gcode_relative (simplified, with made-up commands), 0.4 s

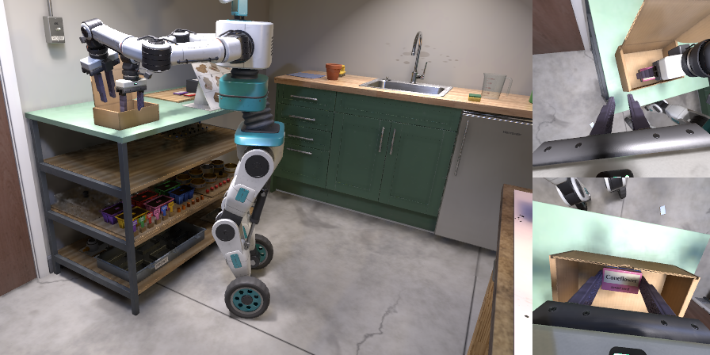R 508 50 872, 3 -2 -100, 43 90 0, 79. L 530 225 997, 5 -36 -93, -48 -82 30, 30. Base. Camera -134 1727 1307, 3 -93 -37, -100 -6 5

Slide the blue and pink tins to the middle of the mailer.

T1 G91 G1 X26.5 Y-11.1 Z-2.7 A0.3 B0.0 C-0.1 S69.3
